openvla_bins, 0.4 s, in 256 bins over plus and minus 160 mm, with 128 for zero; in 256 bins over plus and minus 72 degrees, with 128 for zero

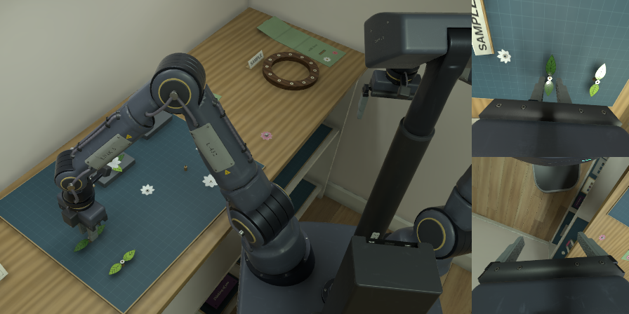R 372 -104 1257, -6 68 73, -100 -10 1, 110. L -356 181 1213, -6 69 73, 81 46 -36, 23. Base. Camera 1930, 6 -68 -73

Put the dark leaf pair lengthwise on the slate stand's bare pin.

128 128 128 128 128 128 255 127 135 136 128 129 129 52 128 128 128
